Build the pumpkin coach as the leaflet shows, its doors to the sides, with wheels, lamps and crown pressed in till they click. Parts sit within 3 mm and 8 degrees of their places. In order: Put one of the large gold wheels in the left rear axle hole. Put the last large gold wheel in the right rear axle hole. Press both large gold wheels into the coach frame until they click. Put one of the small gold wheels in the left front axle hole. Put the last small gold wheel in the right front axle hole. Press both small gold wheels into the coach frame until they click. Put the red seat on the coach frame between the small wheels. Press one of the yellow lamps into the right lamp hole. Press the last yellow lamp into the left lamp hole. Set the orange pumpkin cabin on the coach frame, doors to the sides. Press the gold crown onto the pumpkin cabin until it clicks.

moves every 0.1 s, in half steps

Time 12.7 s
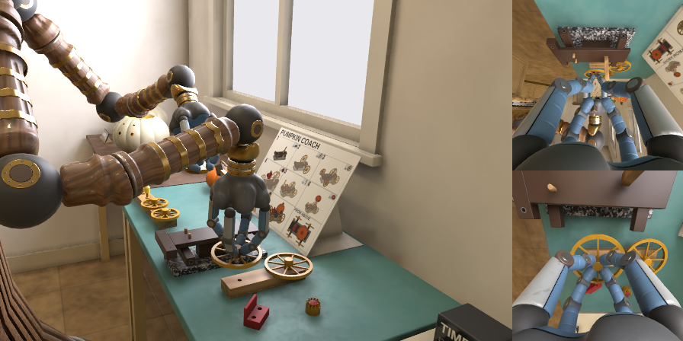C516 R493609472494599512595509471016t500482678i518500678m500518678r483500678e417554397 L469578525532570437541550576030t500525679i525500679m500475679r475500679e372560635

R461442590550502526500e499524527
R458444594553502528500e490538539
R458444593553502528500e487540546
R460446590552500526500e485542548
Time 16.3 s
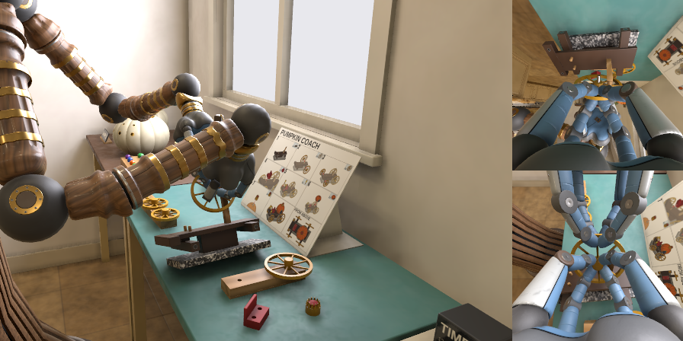C516 R478590506469571563586550487015t500482678i518499678m501517678r483500678e413567411 L472584519529571436542550575008t500514677i513502677m498486677r486497677e376561631

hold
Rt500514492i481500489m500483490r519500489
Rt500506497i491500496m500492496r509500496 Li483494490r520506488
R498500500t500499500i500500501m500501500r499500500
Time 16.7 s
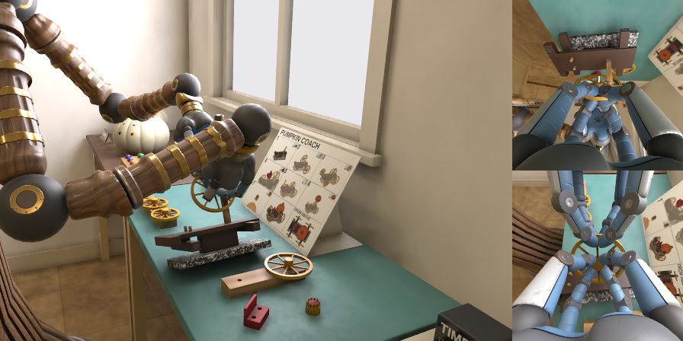C516 R478590506469571563586550487016t500482678i518499678m501518678r483500678e413567411 L472583519529571436542550575008t500514677i513502677m498486677r486498677e376561631

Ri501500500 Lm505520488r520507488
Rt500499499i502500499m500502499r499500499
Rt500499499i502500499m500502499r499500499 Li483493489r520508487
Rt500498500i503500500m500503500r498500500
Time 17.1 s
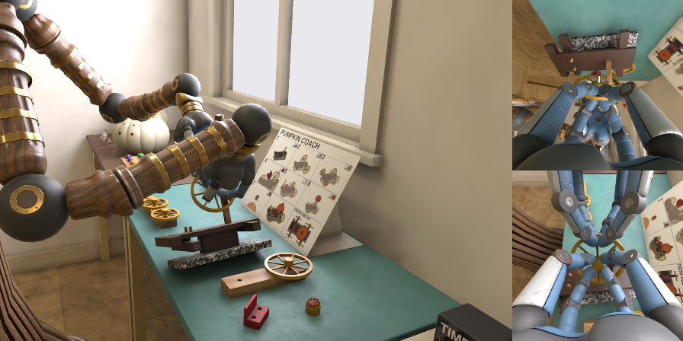C516 R478590506468571563586550487020t500479678i520498678m501519677r481500678e413567411 L472583519529571436542550575008t500514677i513502677m498486677r486498677e376561631

R502490491t500498500
R509476476498500498500i503501501 Li483492489r520509487
R521470453489500494500i501501500 L516498497509500504500
R532474430475500487500e537448451 L540496488522500510500t499486492i482491489m505519488r519510488
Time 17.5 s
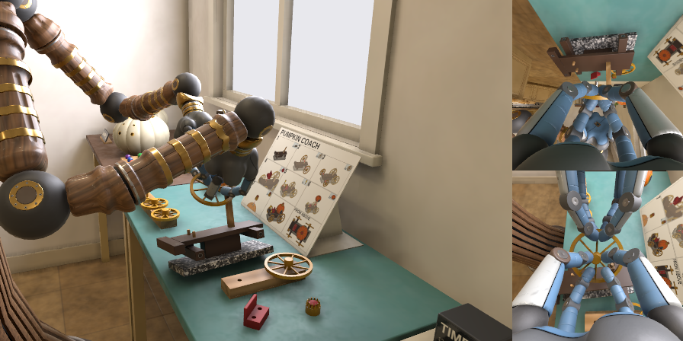C516 R480586501470574560587548485026t500476679i524499678m501521677r479500678e415563408 L473583518528573438542549576007t500514678i513502677m499488677r486498677e379559631

R537482425470500484500t500502499e538442449 L559496481531498514500
R531486434472500485500t500501500m500501501r498500500 L568498482536498517500t499485491i483489489m504516490r518511489
R525488446475500487500t500500501m499502501r497500500 L570498483536496517500t499484490i482486488
R524488448473500489500t500499501i501501501r497500501 L568502484538494515500
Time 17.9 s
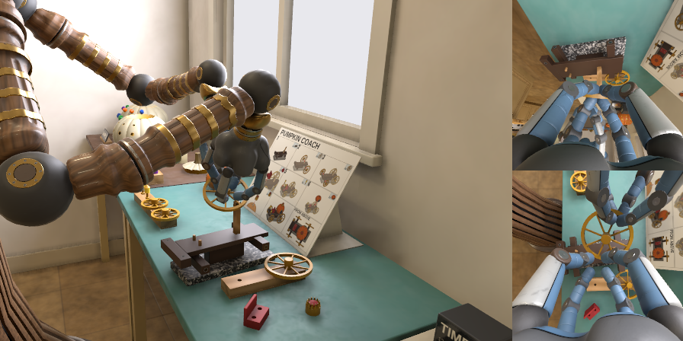C516 R489583485479588543591534476026t500477678i523499678m501522678r478500678e421553398 L487584513518588456538535586009t500515678i514505677m502486677r487497677e406541621

R525486444473500487500 L565522487540494516500i482484488m500518489r518514488
R529488441472500485500t500499500 L561542489544494515500m498521488r517515488
R531490441473500487500e521454471 L558560486544494515500t500485491i480494488m495524488r517503489
R531492442475500489500m500501500e519456474 L552578487543494511500t500487493i485492492m495521492r510502494
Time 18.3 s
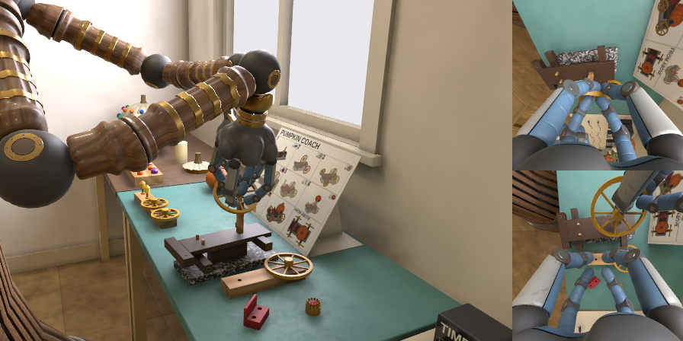C516 R495581471488596524594519471028t500476679i524500679m500523678r476500679e426543393 L498586510504598479534518592021t500520681i515514677m508480675r495499672e424524600

R533494444475500489500e516462476 L545596491542494508500t500488493i489486495m492515497r499501500
R532494446475500489500e514466479 L537604490542494506500t500489495i492476498m488509503r491501506
R525492452477500488500e513456473 L519582484533496501500t500492496i491477497m491503504r492500505
R513486456481500488500e513440467 L505534493t500497498i492488496m495506498r496501503
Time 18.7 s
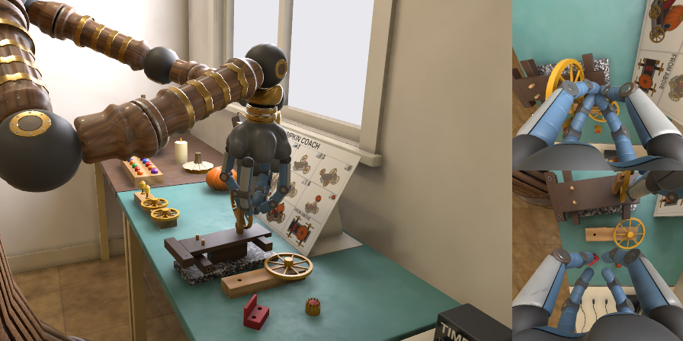C516 R503581458496600507595506468029t500476679i524500679m500524678r476500679e429535387 L507603508495600501532500595008t500514678i514503677m503486677r494499673e430518575

R502484471486500491500e511450475 L491518504507498494500t500495497i491497496m497508496r500501501
R496488493e509476492 Lt500494497i492499496m498509495r502501500
Lt500493496i492499495m499510494r504500498
Lt500492495i490498494m499511493r505500497
